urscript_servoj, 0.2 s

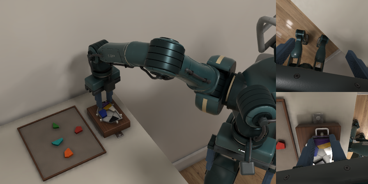R joints 137 10 94 118 51 61 -4, 157 -551 56, 0 0 -100, -93 36 0, 32. L joints 140 -4 -109 58 143 -100 59, 412 -59 275, 0 0 -100, 0 -100 0, 110. Torso joints 247. Base. Camera 956 -29 984, -66 -32 -68, -45 89 0
servoj([2.3825, 0.1770, 1.6423, 2.0573, 0.8908, 1.0590, -0.0784]) # right
rq_move(181) # right
servoj([2.4438, -0.0768, -1.8940, 1.0189, 2.4982, -1.7511, 1.0338]) # left
rq_move(0) # left
set_torso([0.247])
set_base([0.000, 0.000, 0.0000])

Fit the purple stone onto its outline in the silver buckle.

servoj([2.3820, 0.1786, 1.6449, 2.0587, 0.8929, 1.0561, -0.0799]) # right
rq_move(189) # right
set_base([0.000, 0.000, -0.0001])
